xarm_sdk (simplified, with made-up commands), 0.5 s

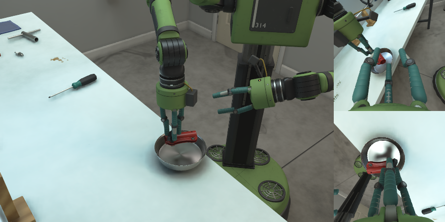R 585 -294 105, 13 4 -99, 70 -71 6, 24. L 484 -172 153, -8 -94 -34, -100 8 0, 50. Camera 1285 -219 712, -79 -10 -60, -13 99 0
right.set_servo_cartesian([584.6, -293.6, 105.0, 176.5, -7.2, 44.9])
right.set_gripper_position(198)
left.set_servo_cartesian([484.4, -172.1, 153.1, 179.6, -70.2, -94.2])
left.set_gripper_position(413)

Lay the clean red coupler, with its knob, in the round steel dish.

right.set_servo_cartesian([587.9, -294.9, 71.4, 177.1, -7.6, 44.8])
right.set_gripper_position(10)
left.set_servo_cartesian([484.2, -172.3, 153.2, 179.6, -70.2, -94.2])
